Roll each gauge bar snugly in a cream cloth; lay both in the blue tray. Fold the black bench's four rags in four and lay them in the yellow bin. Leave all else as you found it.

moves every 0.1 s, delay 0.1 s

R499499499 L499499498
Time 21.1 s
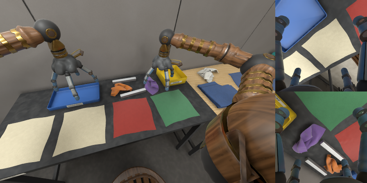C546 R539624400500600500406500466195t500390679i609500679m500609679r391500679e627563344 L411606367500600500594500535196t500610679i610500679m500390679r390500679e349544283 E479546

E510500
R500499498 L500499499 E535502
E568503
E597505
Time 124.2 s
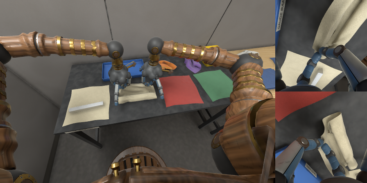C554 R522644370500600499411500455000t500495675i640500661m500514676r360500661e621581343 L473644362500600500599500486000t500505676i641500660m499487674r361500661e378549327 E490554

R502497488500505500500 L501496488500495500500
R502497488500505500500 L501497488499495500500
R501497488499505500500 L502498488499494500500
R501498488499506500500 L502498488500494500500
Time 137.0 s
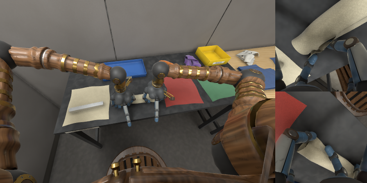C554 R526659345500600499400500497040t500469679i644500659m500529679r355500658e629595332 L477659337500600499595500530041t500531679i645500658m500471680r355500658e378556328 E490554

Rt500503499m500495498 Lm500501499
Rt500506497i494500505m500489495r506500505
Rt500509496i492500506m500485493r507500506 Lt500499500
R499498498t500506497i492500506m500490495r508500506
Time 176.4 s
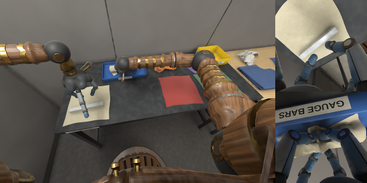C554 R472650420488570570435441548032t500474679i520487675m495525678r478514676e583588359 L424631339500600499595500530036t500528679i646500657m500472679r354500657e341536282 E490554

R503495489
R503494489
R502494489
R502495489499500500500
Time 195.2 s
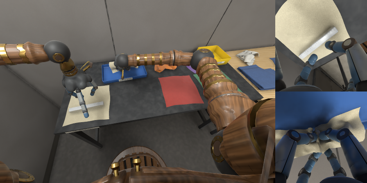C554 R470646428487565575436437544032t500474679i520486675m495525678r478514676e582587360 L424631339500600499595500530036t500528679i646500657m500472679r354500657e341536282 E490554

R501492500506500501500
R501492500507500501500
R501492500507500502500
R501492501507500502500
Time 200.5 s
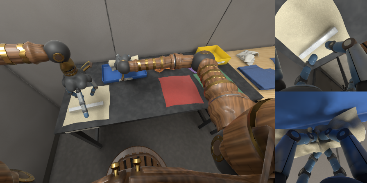C554 R471643427486554583437430534032t500474679i520486675m495525678r478514676e583589359 L424631339500600499595500530036t500528679i646500657m500472679r354500657e341536282 E490554

R502502493496500500500
R502502493496500499500
R502502493497500499500
R501502493497500500500
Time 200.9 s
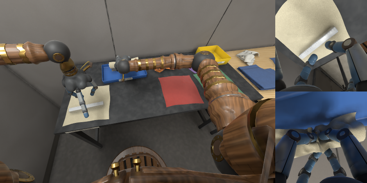C554 R471645424487559580436433539032t500474679i520486675m495525678r478514676e584589359 L424631339500600499595500530036t500528679i646500657m500472679r354500657e341536282 E490554

R502502493495500500500e499496501
R502501493494500499500
R502501494493500499500
R502502494492500499500
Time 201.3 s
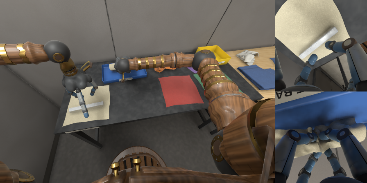C554 R471647422487565575436437544032t500474679i520486675m495525678r478514676e583588359 L424631339500600499595500530036t500528679i646500657m500472679r354500657e341536282 E490554

R502502494491500499500
R502502493491500499500
R502502494492500498500
R502502494492500498500
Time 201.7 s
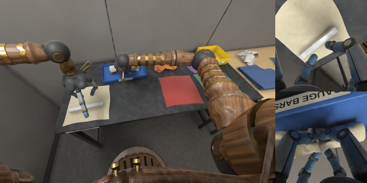C554 R472649419489575565434445552032t500474679i520486675m495525678r478514676e583587360 L424631339500600499595500530036t500528679i646500657m500472679r354500657e341536282 E490554

R501501495491500499500
R502500496490500499500e495495502
R502501496490500499500e495495502
R501500496491500499500
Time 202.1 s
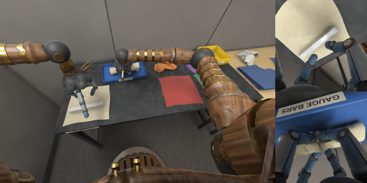C554 R472651417491584554433455559032t500474679i520486675m495525678r478514676e582585360 L424631339500600499595500530036t500528679i646500657m500472679r354500657e341536282 E490554

R502500496491500498500
R502500496491500498500
R501501496491500499500
R501501497490500499500
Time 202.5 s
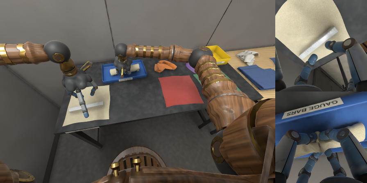C554 R472652416493591542432465565032t500474679i520486675m495525678r478514676e579584361 L424631339500600499595500530036t500528679i646500657m500472679r354500657e341536282 E490554

R502501497490500498500
R502500497491500498500
R501501497491500499500e490498502
R501501498491500498500
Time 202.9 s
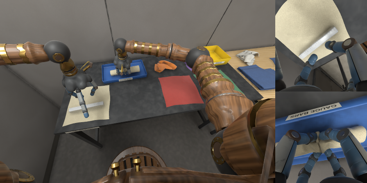C554 R473654414495596527432477569032t500474679i520486675m495525678r478514676e576585362 L424631339500600499595500530036t500528679i646500657m500472679r354500657e341536282 E490554

R501500499491500498500
R501501498491500498500
R502501498491500498500
R502501498491500498500
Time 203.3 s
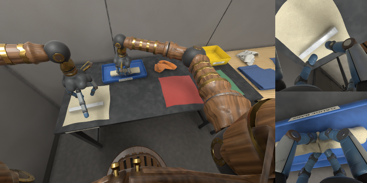C554 R473655413498599511431490572032t500474679i519486674m495525678r478514676e570584362 L424631339500600499595500530036t500528679i646500657m500472679r354500657e341536282 E490554

R501501498492500499500
R501501498494500499500
R501501498496500499500
R501501499497499499500
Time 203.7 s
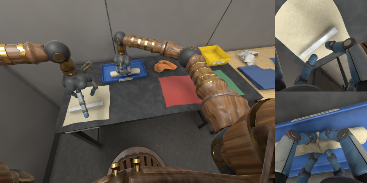C554 R473656413499600501431499572032t500474679i519486674m495525678r478514676e566585363 L424631339500600499595500530036t500528679i646500657m500472679r354500657e341536282 E490554

hold
hold
hold
hold
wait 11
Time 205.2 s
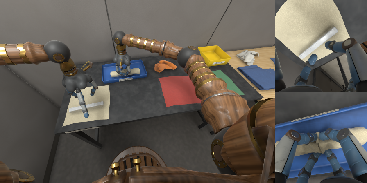C554 R473656413500600500431500572032t500474679i519486674m495525678r478514676e565585363 L424631339500600499595500530036t500528679i646500657m500472679r354500657e341536282 E490554

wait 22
R501498499
hold
hold
hold
R501498499
hold
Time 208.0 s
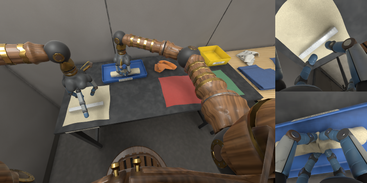C554 R473656413500600500430500572032t500474679i519486674m495525678r478514676e565585363 L424631339500600499595500530036t500528679i646500657m500472679r354500657e341536282 E490554

hold
hold
R501498499
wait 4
R501500499t500516491i486508492m504479488r519491489
R501502499t500502496i500508498m504495495r504492496
Rt500486499i520511504m505514500r485492501
